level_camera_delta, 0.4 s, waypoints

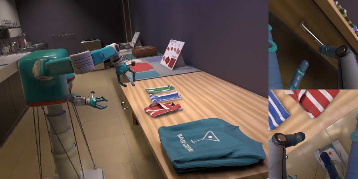R -66 362 1362, 35 93 12, -88 37 -28, 43, tips 0 -28 123, 93 0 111, 0 28 123, -95 0 110. L -289 620 1777, 95 26 17, 25 -97 6, 30, tips 0 22 123, 92 0 112, 0 -22 123, -96 0 109. Base. Camera 1357, -3 29 96, 99 11 0

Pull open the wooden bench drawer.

R500500500500500500501t500501500i503500497m500499500r498500498 L531511505500500497502t500502500i504500496m500499500r501500501 B500500500
